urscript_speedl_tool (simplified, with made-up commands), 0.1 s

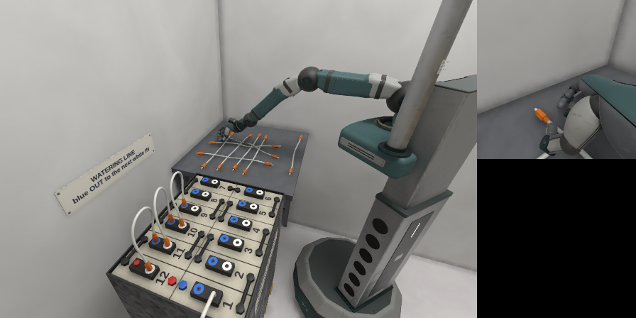R -120 604 1153, -64 74 -21, -31 0 95, 18, tips 16 23 107, 17 70 107, 7 43 75. Base. Camera 1479, 0 54 84, 100 1 0

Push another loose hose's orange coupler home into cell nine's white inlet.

speedl(in_tool([0.041, 0.035, 0.072, 0.03, 0.00, -0.03]), a=5)
rq_move(208)
set_thumb([0.000, 0.000, 0.000])
set_index([0.000, 0.000, 0.000])
set_middle([0.000, 0.000, 0.000])
set_base([0.000, 0.000, 0.00])
